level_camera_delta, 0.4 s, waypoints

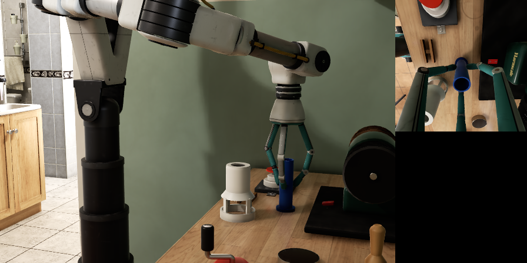R 212 315 1160, 0 100 0, 62 0 -79, 29, tips 0 -20 200, 19 11 200, -18 11 200. Camera 384, 0 16 99, 100 0 0

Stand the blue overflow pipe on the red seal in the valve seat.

R501477512500500500482t500522492i474485489m526485489
